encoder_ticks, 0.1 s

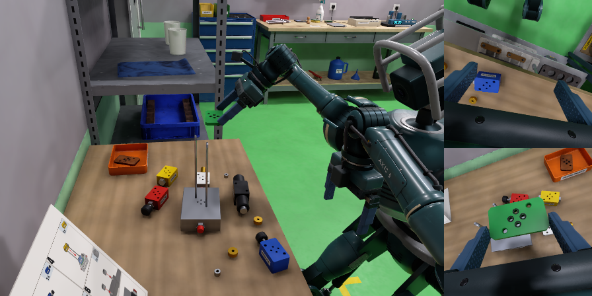R joints 136 52 -99 116 -97 92 75, 469 -242 298, 68 -18 -71, -26 -97 0, 83. L joints 104 32 -68 124 118 -106 98, 290 94 188, 0 0 -100, 0 100 0, 110. Torso joints 252. Base. Camera 734 556 646, -28 -83 -48, -95 30 3
3593,2643,920,3372,950,3100,2901,83,3236,2416,1270,3457,3385,838,3163,110,252,0,0,2048

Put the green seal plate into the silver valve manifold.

3576,2548,901,3289,939,3068,2918,73,3236,2416,1270,3457,3385,838,3162,110,252,0,0,2048
